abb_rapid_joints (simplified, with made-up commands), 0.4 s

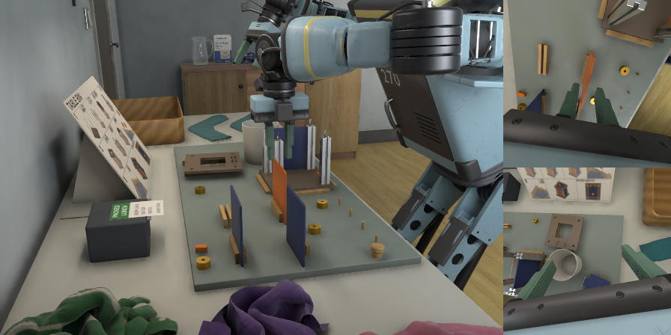R joints 140 79 -97 135 -96 72 -139, 446 -304 291, 54 17 -83, 30 -96 0, 110. L joints 120 43 -98 109 92 -84 -24, 473 192 157, 0 0 -100, -100 0 0, 26. Torso joints 421. Base. Camera 705 1114 449, -17 -93 -32, -98 19 -2
T_ROB_R: MoveAbsJ [139.9,79.5,-97.4,134.9,-96.5,72.3,-139.1], v10, fine, tool0;
T_ROB_R: g_MoveTo 110.0;
T_ROB_L: MoveAbsJ [120.3,43.5,-98.0,109.5,92.4,-84.4,-24.2], v10, fine, tool0;
T_ROB_L: g_MoveTo 26.3;
Set_torso [420.9];
Set_base [0.0,0.0,0.0];

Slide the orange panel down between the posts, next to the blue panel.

T_ROB_R: MoveAbsJ [140.0,79.5,-97.3,134.9,-96.4,72.4,-139.1], v10, fine, tool0;
T_ROB_L: MoveAbsJ [116.6,42.9,-100.3,109.1,87.8,-80.9,-23.5], v150, fine, tool0;
Set_base [-0.1,-0.1,0.0];
